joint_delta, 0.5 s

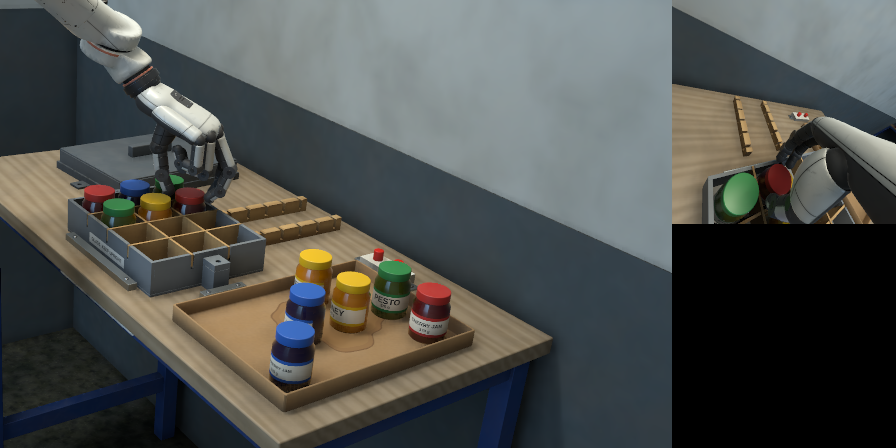R joints -24 10 117 -65 50 81, 603 128 93, 3 -2 -100, 83 -55 4, 55, tips 21 28 176, 34 104 178, 9 104 178, -14 57 93, -31 56 83. Torso joints 453. Base. Camera 9 -1335 690, 49 79 -38, 87 -48 12

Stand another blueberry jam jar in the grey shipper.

R593446519548458395504t500498500i500502500m500503500r500500500l500500502 B500500500
